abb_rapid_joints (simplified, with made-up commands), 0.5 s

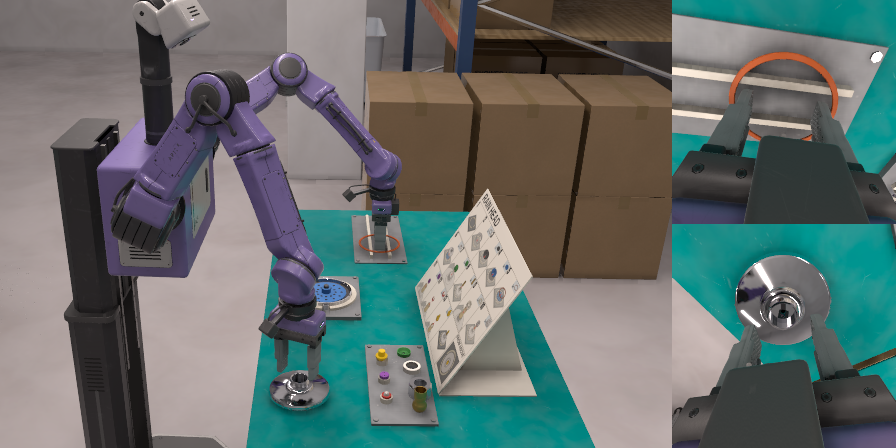R joints 154 -1 -20 130 30 -31 -98, 371 -347 65, 0 0 -100, 94 -35 0, 54. L joints 127 32 20 93 -34 -57 40, 537 300 28, 0 0 -100, 0 -100 0, 63. Torso joints 716. Base. Camera 473 -1591 937, -3 91 -42, 100 4 2
T_ROB_R: MoveAbsJ [153.8,-1.1,-19.8,130.1,29.5,-31.2,-98.5], v10, fine, tool0;
T_ROB_R: g_MoveTo 54.0;
T_ROB_L: MoveAbsJ [127.5,31.7,20.0,92.5,-34.2,-57.1,39.9], v10, fine, tool0;
T_ROB_L: g_MoveTo 62.5;
Set_torso [716.1];
Set_base [0.0,0.0,0.0];

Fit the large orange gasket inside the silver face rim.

T_ROB_R: MoveAbsJ [153.8,-1.0,-19.8,130.1,29.5,-31.0,-98.6], v10, fine, tool0;
T_ROB_L: MoveAbsJ [130.5,31.5,20.2,94.7,-33.4,-58.7,41.7], v30, fine, tool0;
T_ROB_L: g_MoveTo 80.3;
Set_base [-0.1,0.0,0.0];
